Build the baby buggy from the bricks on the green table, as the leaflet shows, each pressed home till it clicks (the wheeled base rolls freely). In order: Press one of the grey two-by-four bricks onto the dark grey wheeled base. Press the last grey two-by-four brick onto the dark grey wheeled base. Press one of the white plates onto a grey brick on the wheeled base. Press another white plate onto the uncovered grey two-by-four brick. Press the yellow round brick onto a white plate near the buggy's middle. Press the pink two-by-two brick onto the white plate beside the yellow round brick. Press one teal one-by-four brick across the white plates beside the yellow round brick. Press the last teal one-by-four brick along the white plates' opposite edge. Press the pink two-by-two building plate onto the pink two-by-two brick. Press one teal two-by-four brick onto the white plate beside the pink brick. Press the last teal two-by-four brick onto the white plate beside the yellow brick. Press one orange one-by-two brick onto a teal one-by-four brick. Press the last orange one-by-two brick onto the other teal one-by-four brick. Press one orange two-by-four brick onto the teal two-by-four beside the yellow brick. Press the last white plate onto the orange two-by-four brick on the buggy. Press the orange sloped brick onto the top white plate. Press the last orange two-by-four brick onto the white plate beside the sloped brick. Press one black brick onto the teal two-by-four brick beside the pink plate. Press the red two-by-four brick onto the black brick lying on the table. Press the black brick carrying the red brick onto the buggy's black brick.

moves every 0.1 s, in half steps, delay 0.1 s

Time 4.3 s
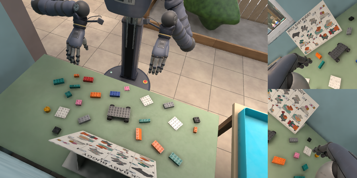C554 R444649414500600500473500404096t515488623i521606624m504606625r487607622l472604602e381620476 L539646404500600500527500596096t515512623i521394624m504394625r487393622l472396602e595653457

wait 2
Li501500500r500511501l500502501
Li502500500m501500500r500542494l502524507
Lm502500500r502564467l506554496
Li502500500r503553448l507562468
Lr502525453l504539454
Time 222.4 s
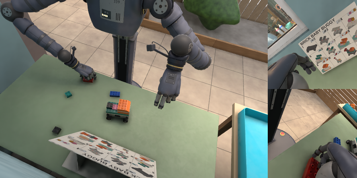C554 R441712427500600501600500494048t515504625i515590626m507544574r490540566l479539560e358616448 L539633342500600500527500596044t515483624i523424625m506424625r490460566l478461560e597635403

Rt500504500i500497500
Rt500504500i500497500
Rt500504500i500497500
Ri500496500
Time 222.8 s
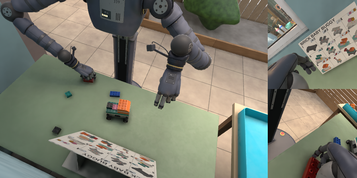C554 R441712427500600500600500493041t515509625i515586626m507544574r490540566l479539560e358616448 L539634342500600500527500596044t515483624i523424625m506424625r490460566l478461560e597635403

Ri500497500
Rt500509500i500490500m500500498r500500498l500500498
Rt501516499i501484499m500500497r500500497l501500497
Rt501517498m500500497
Rt501518498i501483498m500500497r500500497l501501497
R500496500m500500497r500500497
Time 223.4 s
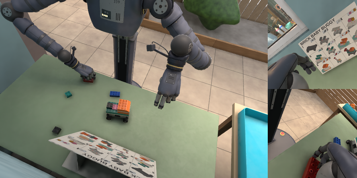C554 R441712427500600500600500493038t515511625i515584626m507544571r490540563l479539557e358616448 L539634342500600500527500596044t515483624i523424625m506424625r490460566l478461560e597635403

R500472500m500500497l500500498
R499448496500504500500m500500497r500500497l500500498
R492448477500518500500
R485462454500530500500m500500497r500501497l500501498
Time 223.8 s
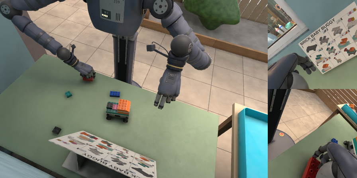C554 R441706427500600500600500492038t515511625i515584625m507544568r490540560l479540554e356614450 L539634342500600500527500596044t515483624i523424625m506424625r490460566l478461560e597635403

R480478438500538500500
R479490432500540500500m500500497r500501498l500501498
R479496430500540500500
R479498430500538500500
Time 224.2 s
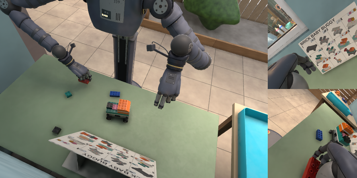C554 R437701415500600500594500467038t515511625i515584625m507544565r490541558l478541552e355612455 L539634342500600500527500596044t515483624i523424625m506424625r490460566l478461560e597635403

R479498432500538500500m500501499r499501499l500501499
R479500430498538500500
R477500431498538500500e507518495
R477500431500540500500r500502499e509518491
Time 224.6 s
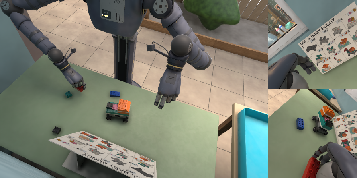C554 R433701400500600500581500442038t515511625i515584625m507545563r490542556l478542551e356615455 L539634342500600500527500596044t515483624i523424625m506424625r490460566l478461560e597635403

R479498430500540500500
R479500432498538500500
R479500430498538500500
R479500430500540500500
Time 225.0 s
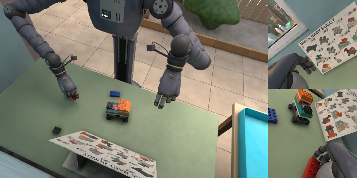C554 R429700387501600501564500423039t515511625i515584625m507545563r490543556l478542551e358620453 L539633342500600500527500596044t515483624i523424625m506424625r490460566l478461560e597635403

R479500430500540502500
R479500430498538502500
R479498432498538500500
R479498432500538500500e523520468
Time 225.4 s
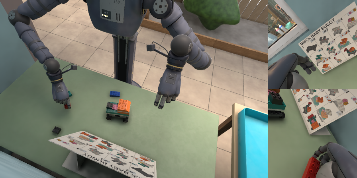C554 R424701370500600500536500407039t515511625i515584625m507545563r490543556l478542551e362626448 L539634342500600500527500596044t515483624i523424625m506424625r490460566l478461560e597635403

R479500430500540500500e526520461
R479500428498540500500
R479500430498538502500
R479500432500538502500
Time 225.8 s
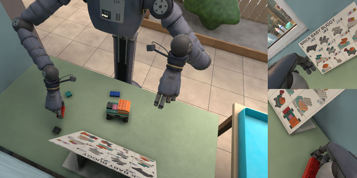C554 R419701355501600500507500400039t515511625i515584625m507545563r490543556l478542551e368631441 L539634342500600500527500596044t515483624i523424625m506424625r490460566l478461560e597635402

R479504432500538500500
R480508434498538500500
R483512446498532502500
R488514463500524502500
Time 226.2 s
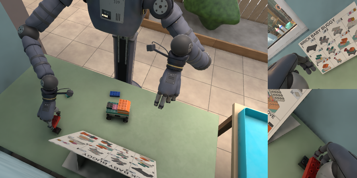C554 R414702341501600500479500402039t515511625i515584625m507545563r490543556l478542551e377635432 L539633342500600500527500596044t515483624i523424625m506424625r490460566l478461560e597635402

R495510483
R497502494498504500500
hold
R500500502
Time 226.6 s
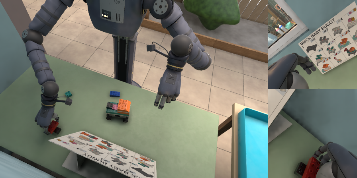C554 R413704335500600500468500405039t515511625i515584625m507545563r490543556l478542551e381637428 L539634342500600500527500596044t515483624i523424625m506424625r490460566l478461560e597635402

Re497494496
R500506500
R498512498502498502500
R500512500
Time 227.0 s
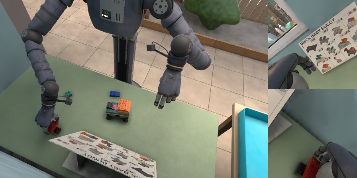C554 R413704335500600500468500405039t515511625i515584625m507545563r490543556l478542551e381637428 L539634342500600500527500596044t515483624i523424625m506424625r490460566l478461560e597635403

R500506500
R500508500
R500510500t500517498i502483499
R500508500
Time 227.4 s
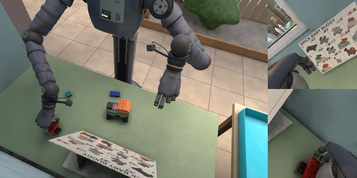C554 R413706335499600501469500405039t515511625i515584625m507545563r490543556l478542551e382637427 L539634342500600500527500596044t515483624i523424625m506424625r490460566l478461560e597635403

hold
hold
hold
R500508500t501522497i502478497
R500512502t501523496i502477497
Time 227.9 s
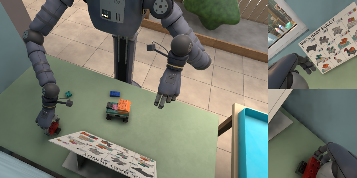C554 R413707335499600500469500405039t514511624i516584626m507545563r490543556l478542551e382637427 L539633342500600500527500596044t515483624i523424625m506424625r490460566l478461560e597635403

R500514502t501524496
R500514500
R500514502
hold
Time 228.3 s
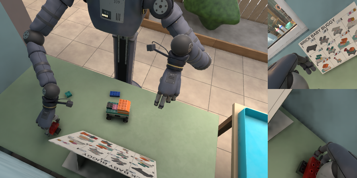C554 R413708335499600500469500405038t514511624i516583625m507545563r490543556l478542551e383638427 L539633342500600500527500596044t515483624i523424625m506424625r490460566l478461560e597635403

hold
R500504502t502518498i501483498
R500498502t500506500i500494500
R500498500t500499500i500501500
